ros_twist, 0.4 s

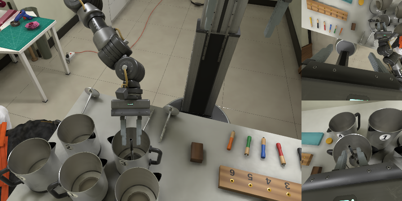R 624 -250 130, 76 19 -62, 24 -97 0, 31. L 504 -39 457, 0 0 -100, 0 -100 0, 110. Camera 945 -133 685, -66 -13 -74, -21 98 2

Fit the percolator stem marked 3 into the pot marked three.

right_twist: {linear: {x: -0.080, y: -0.020, z: 0.100}, angular: {x: 0.00, y: 0.00, z: 0.00}}
right_gripper: {position: 0.031}
left_twist: {linear: {x: 0.000, y: 0.000, z: 0.000}, angular: {x: 0.00, y: 0.00, z: 0.00}}
left_gripper: {position: 0.110}
